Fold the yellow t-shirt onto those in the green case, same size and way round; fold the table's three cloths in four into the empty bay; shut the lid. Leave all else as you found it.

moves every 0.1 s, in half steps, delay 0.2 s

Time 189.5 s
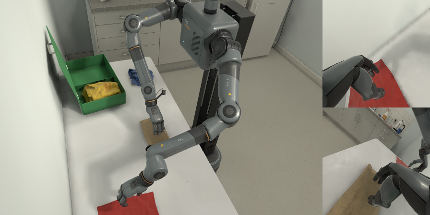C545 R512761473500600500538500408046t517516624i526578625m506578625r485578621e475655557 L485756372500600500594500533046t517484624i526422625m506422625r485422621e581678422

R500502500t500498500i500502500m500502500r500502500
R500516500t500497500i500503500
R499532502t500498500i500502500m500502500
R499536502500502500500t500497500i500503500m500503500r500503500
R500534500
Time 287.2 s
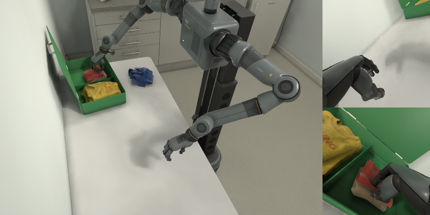C545 R409765606505600502410506457015t517532624i525563625m506562625r486563621e491660638 L532745420500600500598500522046t517484623i526422624m506421625r485422621e633651431

R500496500502500499500t500493500i501506500m500506500r499507500
R500496500503500497500t500498500i500502500m500502500r500502500
R498492499t500494500i501506500m500506500r499506500
R500490500501500498500t500498500i500502500m500502500r500502500
R500484500t500494500i501506500m500506500r499505500
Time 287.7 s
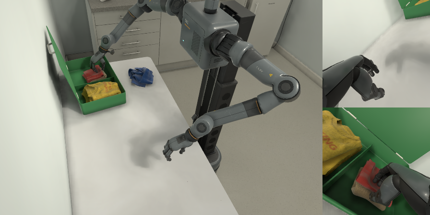C545 R409764606508600504410509458029t517524623i526569625m506569625r485570621e489657637 L532744420500600500598500522046t517484623i526422624m506421625r485422621e633651431

R501476498t500498500i500502500m500502500r500502500
R500458500499500502500t500495500i500504500m500504500r500504500
R498444499496500505500t500497500e514468521
R496440499496498505500
R498444499496498505500
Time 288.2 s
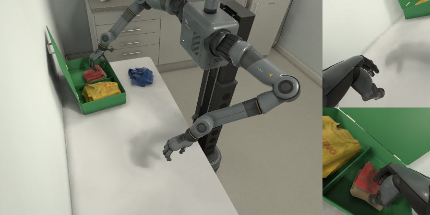C545 R409759606508600504410509458039t517519623i526575625m506575625r485575621e489652638 L532745420500600500598500522046t517484623i526422624m506421625r485422621e633651431

R498444499496500505500
R496446499498500506500
R496452499499500504500
R498458499497500503500
R500468500497500503500
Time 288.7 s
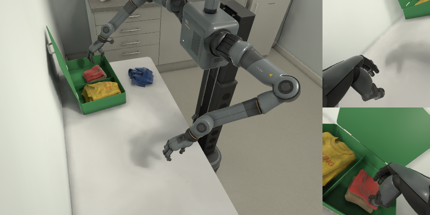C545 R408743606502600501410503457043t517517623i526577625m506577625r485577621e493643643 L532744420500600500598500522046t517484623i526422624m506421625r485422621e633651431

R498478499
R498488499
hold
hold
hold
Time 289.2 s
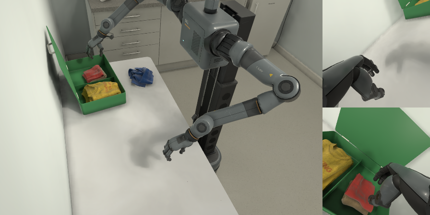C545 R407735606500600500410500457043t517517623i526577625m506577625r485577621e495638645 L532744420500600500598500522046t517484623i526422624m506421625r485422621e633651431

R505498506 L495498511
R509496511 L486496525500502500500
R516494517500498500500 L477494541500504500500
R520492523500496500500 L471492554500506500500
R527490529500494500500 L464492569500508500500
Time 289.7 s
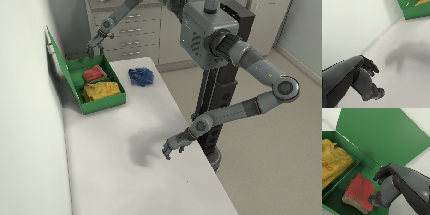C545 R408735607500600500410500457043t517517623i526577625m506577625r485577621e496638646 L531744423500600500598500521046t517484623i526422624m506421625r485422621e633652431

R530490530500494500500 L462492576500508500500
R532490533500494500500 L463492581500508500500
R532490531 L463492581500508500500
R532492531500496500500 L463492581500508500500
R532492531500494500500 L463494581502508501500
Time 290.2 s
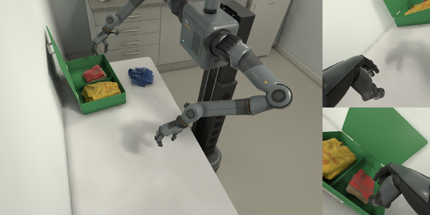C545 R415733614500600500412500453043t517517623i526577625m506577625r485577621e504635650 L522742441500600499599500515046t517484623i526422624m506421625r485422621e629662431

R534494531500494500500 L465496581502508501500
R535496528500494500500 L467496582500508500500
R536498526498494499500 L467498582500508500500e455562511
R538498526498494499500 L467498582502508501500m500501500
R538500526500494500500 L467500582502508501500
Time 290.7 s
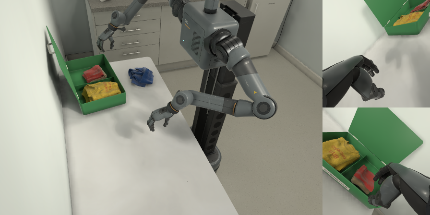C545 R424731622500600501414500448043t517517623i526577625m506577625r485577621e511628653 L512741463500600499600500508046t517484623i526422624m506421625r485422621e620679433

R538500526 L469500582500510500500
R540502527502496501500 L470502583500510500500
R542502527502494501500 L472502584500508500500t500499500r500501500
R542502527500494500500 L474504584502508501500
R542500526500494500500 L476504587502510501500
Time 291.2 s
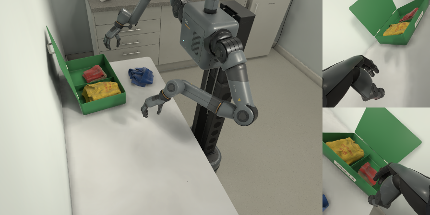C545 R434731629500600500417500444043t517517623i526577625m506577625r485577621e515620652 L504741485500600499600500500045t517484623i526422624m506422625r485422621e606695439

R543502524500494500500 L478504587500510500500
R543502524500494500500 L480504586500508500500m500501500e446532540
R543502524 L480506586502508501500i500501500e448528541
R542502526500496500500 L480506586502510501500e449526545
R544504522500494500500 L482508586500510500500e452524548
